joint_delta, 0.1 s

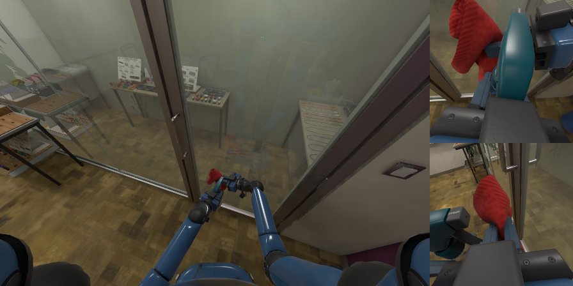R joints -1 6 82 65 -60 -80, 571 -33 174, 47 79 -39, 86 -51 0, 14. L joints -29 -11 99 3 -26 -3, 499 -21 153, 76 -44 -48, -51 -86 0, 38. Torso joints 757. Base. Camera 112 0 936, 71 0 -71, 0 -100 0

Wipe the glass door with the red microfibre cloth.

R508499506500489500495 L500499502499501501490 B500500500
